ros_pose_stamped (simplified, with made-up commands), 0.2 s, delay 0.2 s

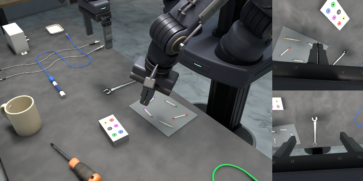R 512 -57 1004, 0 0 -100, 0 -100 0, 110. L 503 161 891, 13 -27 -95, 48 -82 30, 2. Camera 826 602 1358, -43 -65 -62, -81 59 -5
right_pose: {position: {x: 0.5121, y: -0.0568, z: 1.0043}, orientation: {x: 1.000, y: 0.000, z: -0.001, w: 0.000}}
right_gripper: {position: 0.1100}
left_pose: {position: {x: 0.5032, y: 0.1609, z: 0.8906}, orientation: {x: 0.954, y: 0.258, z: 0.025, w: 0.148}}
left_gripper: {position: 0.0020}

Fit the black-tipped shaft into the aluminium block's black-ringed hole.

right_pose: {position: {x: 0.5120, y: -0.0567, z: 1.0044}, orientation: {x: 1.000, y: 0.000, z: -0.001, w: 0.000}}
left_pose: {position: {x: 0.5315, y: 0.1550, z: 0.9017}, orientation: {x: 0.968, y: 0.154, z: 0.138, w: 0.139}}
left_gripper: {position: 0.0000}
